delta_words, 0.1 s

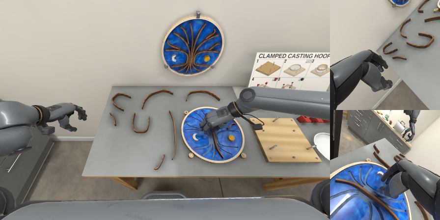R 205 547 286, -7 100 0, -100 -7 -7, 15, tips 17 31 123, 25 62 125, 6 62 124, -13 40 67. L -363 476 284, -1 100 0, -24 0 -97, 38, tips 17 -20 124, 26 -74 125, 6 -74 125, -13 -40 67. Base. Camera 612, 0 81 59, 100 0 0

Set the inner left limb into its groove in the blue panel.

R left 44 up 1 away 28 ccw 3 open 1t500500500i500500500m500500500r500500500 L left 1 down 1 away 1 tipaway 0 close 1t500501500i500500500m500500500r500500500 B500500500
